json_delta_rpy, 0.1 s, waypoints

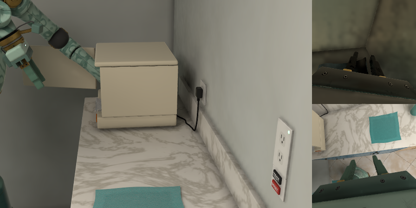R 466 -30 1204, 35 31 -88, 66 -75 0, 50. L 489 571 956, 90 20 -38, 21 -98 -1, 36. Camera 1313 -839 1549, -47 82 -34, 87 50 1

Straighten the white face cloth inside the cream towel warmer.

{"right": {"position": {"x": 0.4, "y": -0.2, "z": -0.1}}, "left": {"position": {"x": -1.4, "y": -0.1, "z": 9.1}, "rotation": {"roll": 1.0, "pitch": -3.7, "yaw": 0.0}}}
